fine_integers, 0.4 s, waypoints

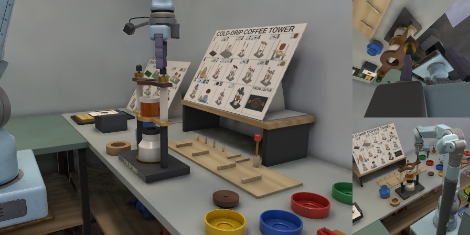R 486 -109 1112, 1 0 -100, -56 -83 -1, 64. Camera 115 -840 1146, 48 85 -21, 87 -49 0
48601,-10915,111241,-30003,9174,-62,6432

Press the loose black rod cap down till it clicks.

48591,-10920,109632,-29994,9161,-6,6432
